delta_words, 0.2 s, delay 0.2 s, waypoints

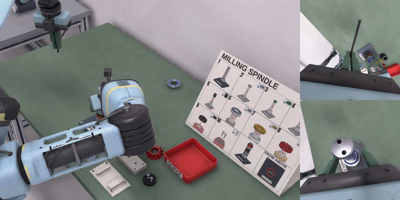R -157 902 1049, -26 77 59, 91 -1 41, 71. L -317 734 1177, 1 100 0, 99 -1 -17, 4. Base. Camera 1006, 0 64 77, 100 -1 0

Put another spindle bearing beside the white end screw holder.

R right 0 tipaway 0 close 27 L right 0 close 4 B500500500
